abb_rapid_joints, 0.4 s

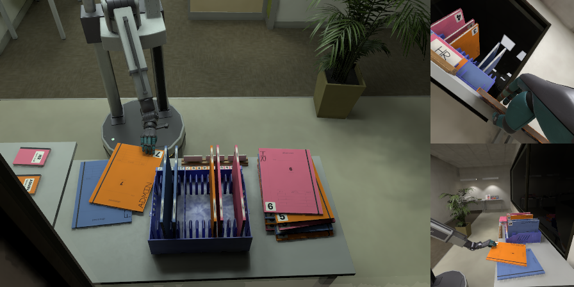R joints -8 45 122 22 51 -15, 697 43 16, 82 -12 -56, 55 -8 83, 26, tips 15 27 122, 21 68 123, 4 68 123, -12 69 120, -28 71 108. Torso joints 713. Base. Camera 1810 52 1359, -63 18 -76, 24 97 3
MoveAbsJ [-8.3,44.7,122.3,21.8,50.6,-15.3], vmax, fine, tool0;
g_MoveTo 25.6;
Set_thumb [15.0,27.3,122.2];
Set_index [20.9,67.9,123.3];
Set_middle [4.0,68.0,123.0];
Set_ring [-12.4,68.9,119.7];
Set_little [-28.0,70.8,107.8];
Set_torso [712.9];
Set_base [0.0,0.0,0.0];

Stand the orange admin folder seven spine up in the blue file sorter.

MoveAbsJ [-8.2,44.9,123.0,21.8,50.4,-15.3], vmax, fine, tool0;
g_MoveTo 17.1;
Set_thumb [16.0,36.3,122.2];
Set_index [20.9,62.9,123.3];
Set_middle [3.9,61.0,123.0];
Set_ring [-12.4,61.9,119.7];
Set_little [-27.0,74.8,107.8];
Set_base [-0.1,0.0,0.0];
